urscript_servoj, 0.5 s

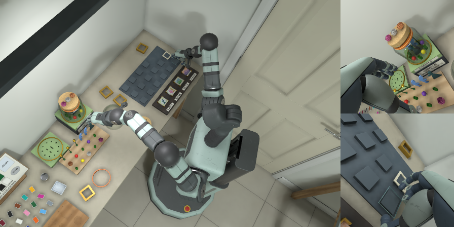R joints 147 43 -64 108 -41 5 -44, 314 -575 44, -1 0 -100, 95 -30 -1, 36, tips 13 6 94, 13 72 95, 5 37 62, -8 34 55. L joints 152 -5 32 93 29 -23 7, 562 37 266, 0 0 -100, -100 0 0, 81, tips 13 10 103, 18 -89 104, 3 -89 105, -11 -90 102. Torso joints 703. Base. Camera 278 449 1526, -1 -41 -91, -95 -28 14
servoj([2.5660, 0.7501, -1.1221, 1.8857, -0.7219, 0.0915, -0.7718]) # right
rq_move(142) # right
set_thumb([0.013, 0.006, 0.094]) # right
set_index([0.013, 0.072, 0.095]) # right
set_middle([0.005, 0.037, 0.062]) # right
set_ring([-0.008, 0.034, 0.055]) # right
servoj([2.6547, -0.0839, 0.5560, 1.6197, 0.5064, -0.3932, 0.1183]) # left
rq_move(0) # left
set_thumb([0.013, 0.010, 0.103]) # left
set_index([0.018, -0.089, 0.104]) # left
set_middle([0.003, -0.089, 0.105]) # left
set_ring([-0.011, -0.090, 0.102]) # left
set_torso([0.703])
set_base([0.000, 0.000, 0.0000])

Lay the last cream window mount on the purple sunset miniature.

servoj([2.4088, 0.8120, -0.8577, 1.5513, -0.5724, -0.0318, -0.5737]) # right
rq_move(143) # right
set_thumb([0.012, 0.007, 0.094]) # right
servoj([2.6582, -0.0818, 0.5571, 1.6249, 0.5066, -0.3918, 0.1192]) # left
